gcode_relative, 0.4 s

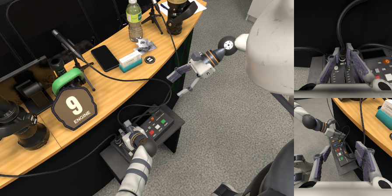R 462 -151 294, 29 75 -59, 93 -36 0, 71. L 543 78 99, 77 -7 -63, -8 -100 0, 18. Camera 155 253 925, 44 -36 -82, -67 -74 -3

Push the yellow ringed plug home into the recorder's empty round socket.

T2 G91 G1 X-1.3 Y2.5 Z-1.8 A0.0 B0.0 C0.0 S0.0
